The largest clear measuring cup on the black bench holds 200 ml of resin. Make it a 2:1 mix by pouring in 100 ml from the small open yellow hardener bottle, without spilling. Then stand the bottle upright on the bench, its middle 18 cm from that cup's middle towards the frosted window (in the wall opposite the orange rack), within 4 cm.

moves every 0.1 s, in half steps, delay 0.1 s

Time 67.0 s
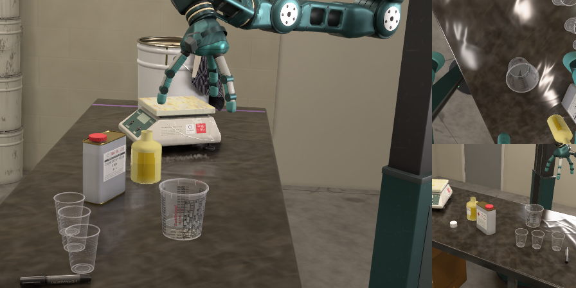C515 R497571600500600500432500573148t500416653i573542653m427542653e536530650

hold
R493502508500502500500t500506500i495497500m505497500
R481504520500506500500t500512500i490494500m510494500
R465508538498510501500t500511500i490494500m510494500
R450512554499516503500t500509500i493496500m507496500
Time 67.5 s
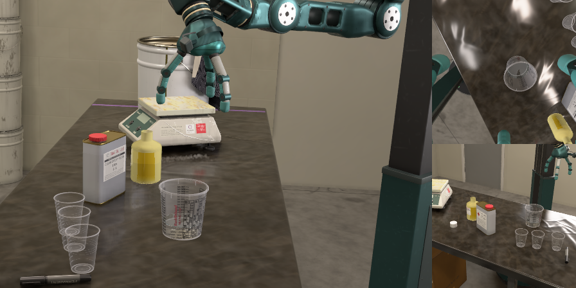C515 R493572604500600500435500576131t500426653i564537653m436537653e534532653

R437516573499522503500t500505502i490494502m510494502
R428516587499526503500t500495500i499499500m501500500
R426516596500528504500t500498499i500500499m500500499
R429514599501530506500t500501499
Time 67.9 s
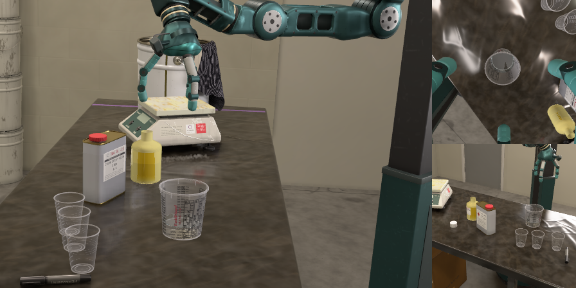C515 R476576624497600499452499588124t500427653i559534653m441534653e528537664

R433514602501532506500t500510501i490494501m510494501
R436514605502534508500t500522501i474485500m527485500
R442514607503536507500t500500499i502501500m498501500
R447512609503536505500
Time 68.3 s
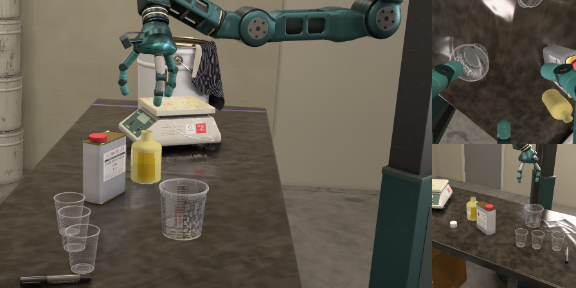C515 R464579644492600502474496596090t500442654i544525654m456525654e523543678

R450512611503536505500
R456514613503538507500
R461514615503542507500
R468514616503542505500
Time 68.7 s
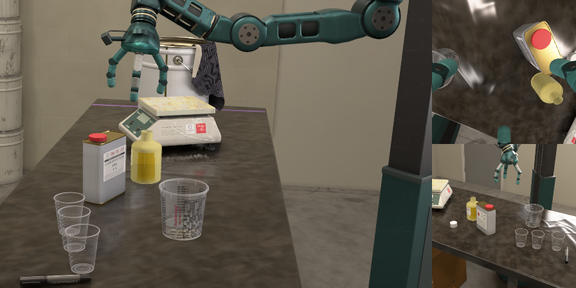C515 R454582669489599506503494600121t500431652i560534653m440534653e521548691

R475518617503544505500
R481522619503546505500
R487528619502550504500
R495532617500552504500
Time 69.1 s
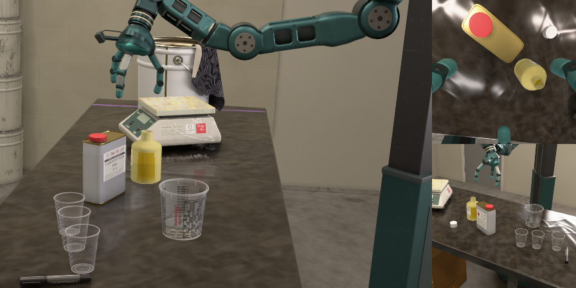C515 R449586695489599511537494593122t500431652i560534653m440534653e522556704

R504542613497556504500
R513554609494562501500
R522564589490562498500
R528570564489556496500
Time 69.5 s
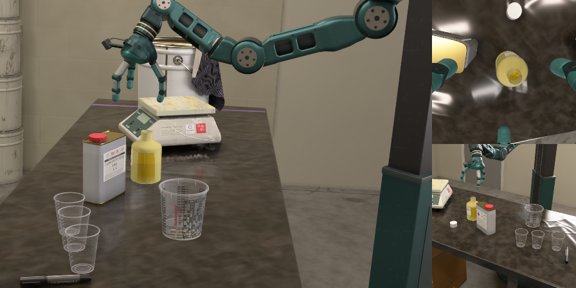C515 R452598718494599510574498567122t500431652i560535653m440535653e528568714

R529570537489548496500
R525562515487538495500
R521548501489526496500
R514532498494516496500
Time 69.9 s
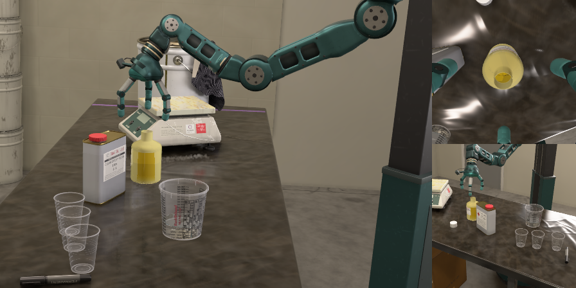C515 R458611723499600501590500543122t500431652i560534653m440535653e534579717

R508518498497508499500
hold
R500502500500500500500
R500500500
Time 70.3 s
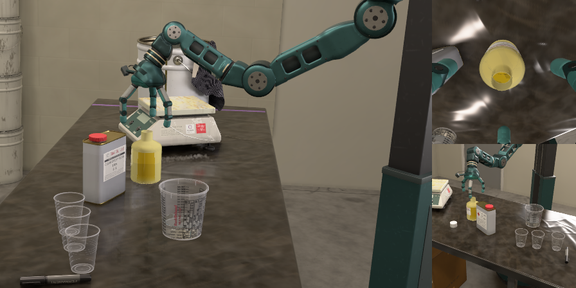C515 R459614722500600500592500539122t500431652i560534653m440535653e535581716

Rt500502500
R499510498t500507500i496498499m504498499
R499526498t500513500i491495499m509495499
R501546497i490494500m510494500
R501560497t500501501i495497501m505497501
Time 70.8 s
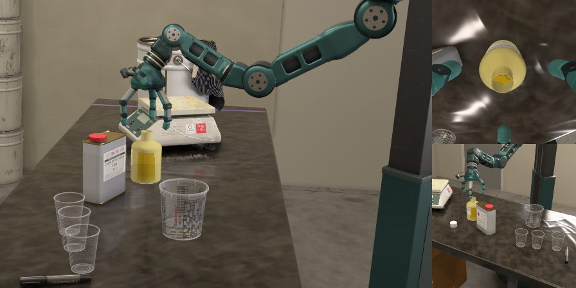C515 R459617722500600500592500539107t500440652i554531652m446531652e536582716

R499566498t500511500i481489499m519489499
R499568498t500497500i498499500m502499500
R500562500t500499500
R500550500t500497500
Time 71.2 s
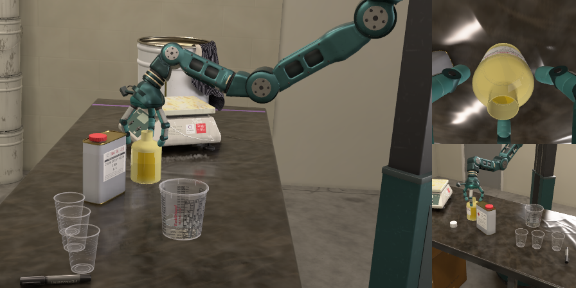C515 R459633722500600500592500540091t500443653i545526653m455526653e538586715

R500536500
R500524500
R500512500
hold
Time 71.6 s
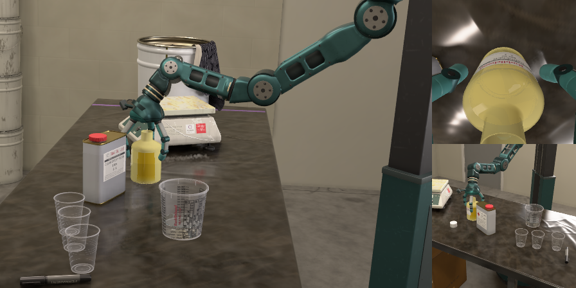C515 R458639722500600500592500540096t500444653i548528653m452528653e539587715

hold
Rt500503500i497498500m503498500
Rt500509500i492496500m508496500
Rt500512500i490494500m510494500
Rt500512500i490494500m510494500
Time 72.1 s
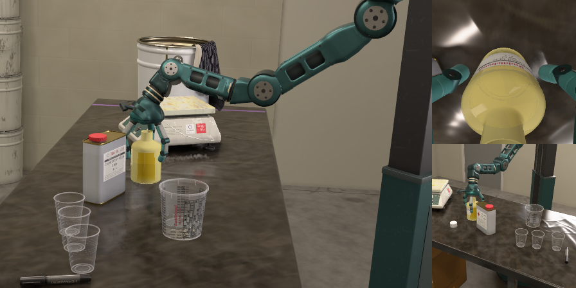C515 R458639722500600500592500540085t500449653i544525653m456526653e539587715

Rt500502499i496498499m505497499
Rt500515497i481489495m521488495
Rt500528492i466480487m536479487
Rt500534489i460477482m541476481
Rm541476482
Rt500532490
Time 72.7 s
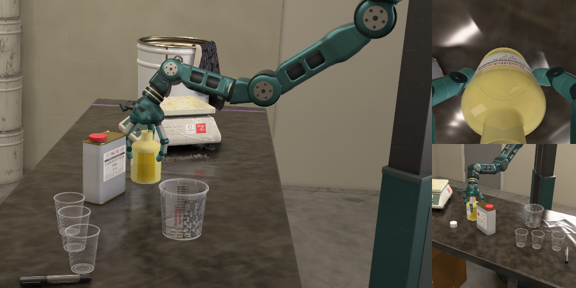C515 R459639722500600500592500540076t500454652i539523652m459524652e539587715

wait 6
R503486501
R504472498497498499500
R509456491493492499500
R518446483488484499500
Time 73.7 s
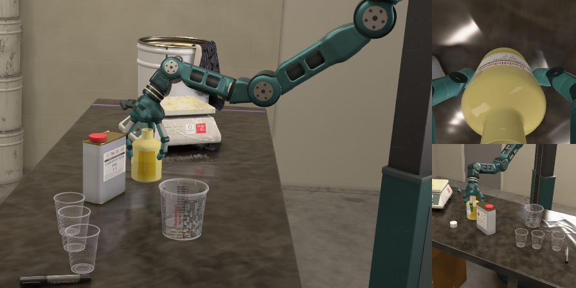C515 R459635721501600498591501542076t500454652i539523652m459524652e539587716

R528448474487476500500
R530454464487470501500
R527462459490466502500
R521470455494466505500
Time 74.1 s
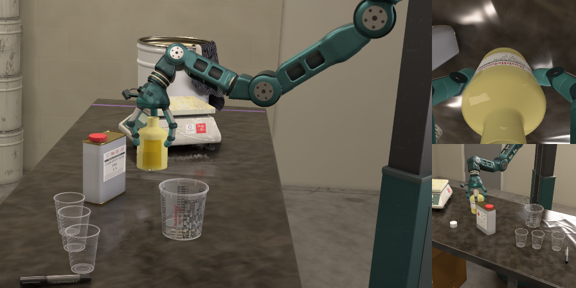C515 R464626715501600490582505557076t500454652i539523652m459524652e540588716

R517476450497466508500
R515480447500466509500
R510482445503468512500
R507484439506468513500
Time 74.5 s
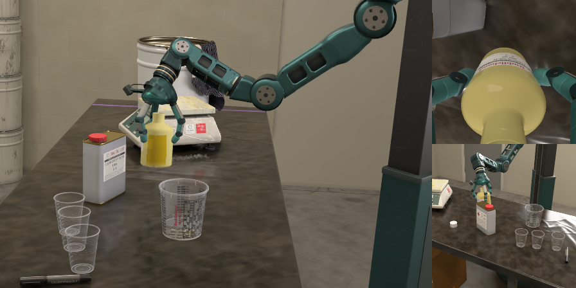C515 R467622704497599489564510576076t500454652i539523652m459524652e542590712

R504488437509470514500
R502490433511470515500
R500492429513472514500
R498494426516474515500
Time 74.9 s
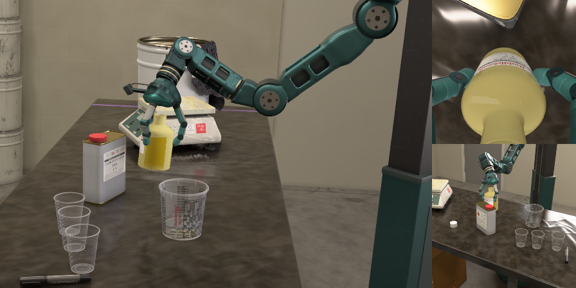C515 R468620690488599495544509589076t500454652i539523652m459524652e542592704

R499496423517476518500
R501496422517478518500
R502496424520480519500
R502496424523482520500
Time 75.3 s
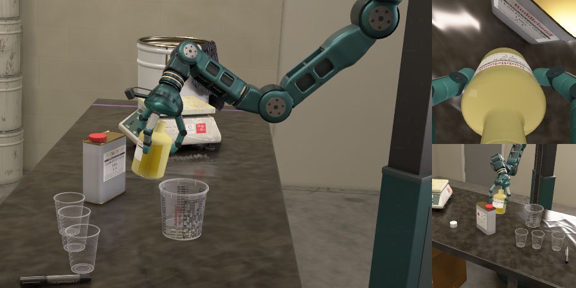C515 R467620674476597505527501596076t500454652i539523652m459524652e545594693

R503494426523482520500
R506494429523484520500
R508492432522486523500
R510492436523488525500
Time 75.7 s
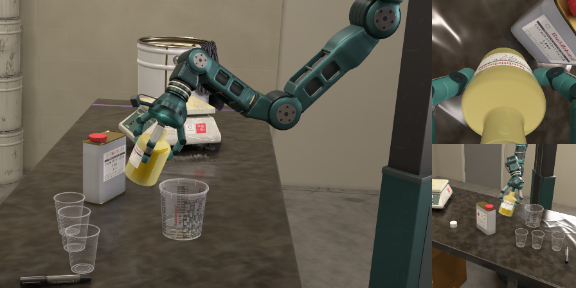C515 R467620658460590518516487598076t500454652i539523652m459524652e549596682

R512490441523490525500
R514490445523492525500
R514488449523492525500i462478483m540476482
R516488455523492525500
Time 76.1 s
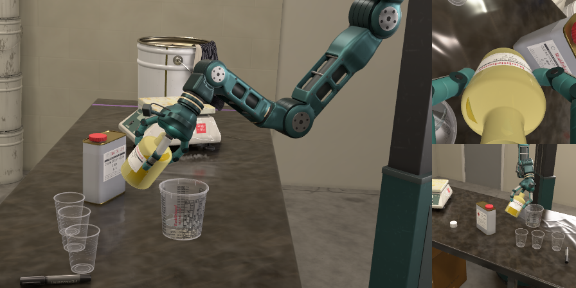C515 R468618646443577529512473595076t500454652i539523652m459524652e556598673

R515486462521492526500
R513490472517494523500m540475482
R509494482514496520500t500536488i459476480m543475480
R507496490510498517500
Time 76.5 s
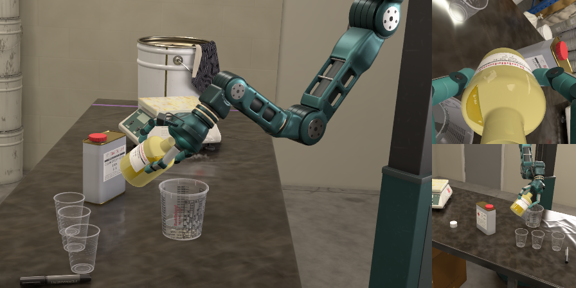C515 R471616638430561536513461591076t500454652i539523652m459524652e563601669

R505498496508498512500
R503498496506498508500
hold
R503498501
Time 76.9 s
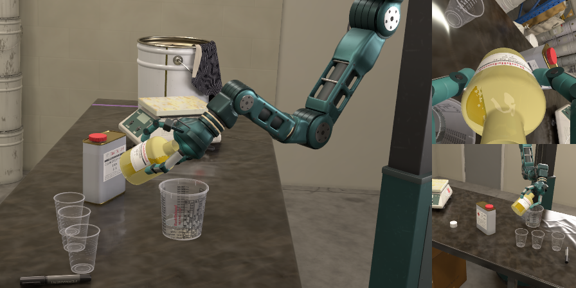C515 R471616637424553538515457589076t500454652i539523652m459524652e565602669

hold
hold
hold
hold
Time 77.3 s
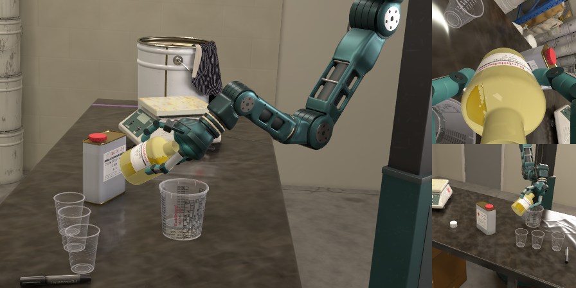C515 R471616637425553538515457589076t500454652i539523652m459524652e565603669

hold
hold
hold
hold
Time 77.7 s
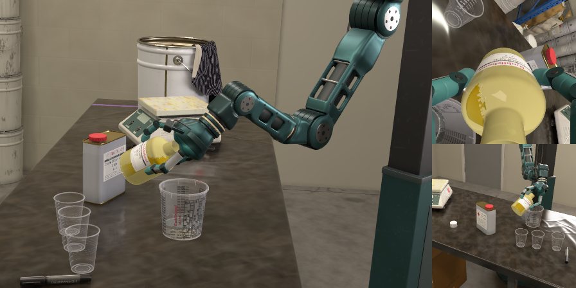C515 R471616637425553538515457589076t500454652i539523652m459524652e565603669

hold
hold
R502496499502500504500
R499496498503500507500
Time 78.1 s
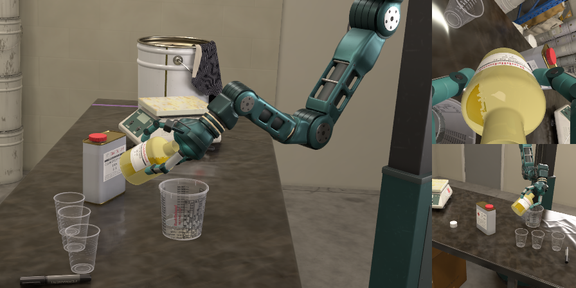C515 R471616637424553538515457589076t500454652i539523652m459524652e565603669

R499498498504500509500
R500498500505500511500
R502498499505498511500
R502498499505498511500
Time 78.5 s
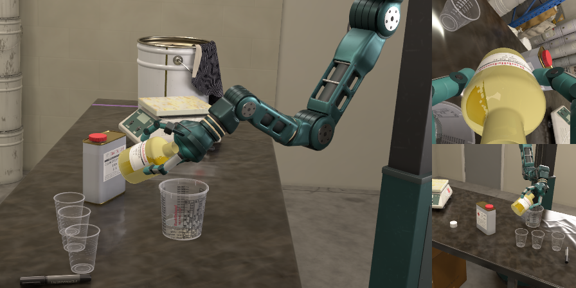C515 R470616637421547540518456588076t500454652i539523652m459524652e567604669

R503498501505500511500
R503498501505500511500
R503498501505500511500
R502498499505500511500
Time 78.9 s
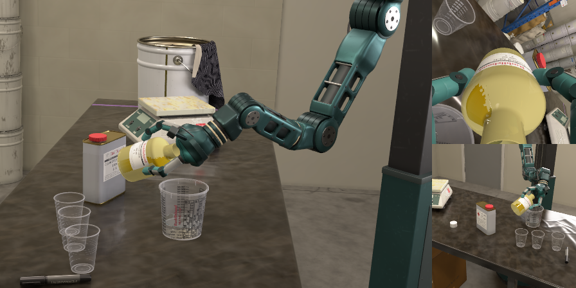C515 R470616637418539541521454586076t500454652i539523652m459524652e569605670

R502498499505500511500
R503496501505500511500
R503496501503500507500
R501496502503500505500
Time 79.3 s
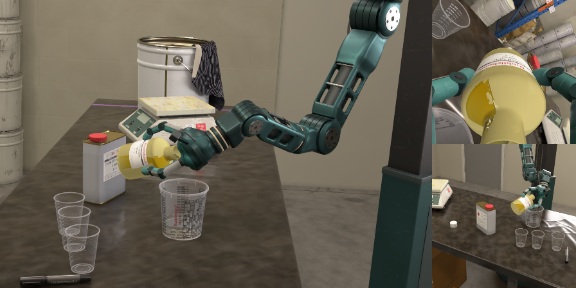C515 R470615637415532543525452584076t500454652i539523652m459524652e571606670

hold
hold
R503498501502500504500
hold
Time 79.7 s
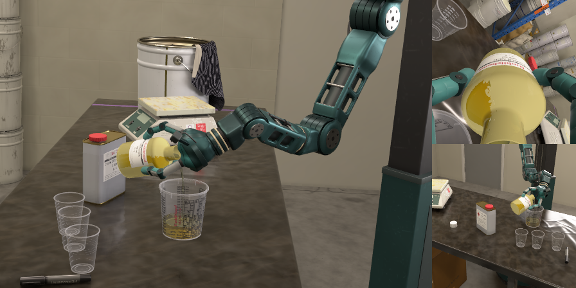C515 R470615637415530543525452584076t500454652i539523652m459524652e571606670

R503498501502500504500
hold
hold
R502496499502500504500
